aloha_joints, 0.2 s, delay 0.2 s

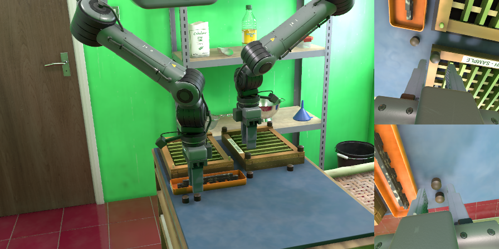R joints 63 8 -115 71 -55 -16 64, 406 -45 61, 0 0 -100, 100 0 0, 35. L joints 66 33 -122 111 -53 -34 72, 265 161 106, 0 0 -100, -100 1 0, 35. Torso joints 694. Base. Camera 1414 -254 594, -93 18 -33, 21 98 -5
[1.149, 0.579, -2.127, 1.940, -0.920, -0.598, 1.255, 0.37, 1.104, 0.147, -2.008, 1.243, -0.951, -0.288, 1.110, 0.37, 0.694, 0.000, 0.000, 0.000]

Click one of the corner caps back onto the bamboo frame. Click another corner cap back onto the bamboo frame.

[1.142, 0.581, -2.131, 1.746, -0.823, -0.480, 1.078, 0.37, 1.104, 0.147, -2.007, 1.245, -0.952, -0.289, 1.112, 0.37, 0.693, 0.000, 0.000, 0.000]
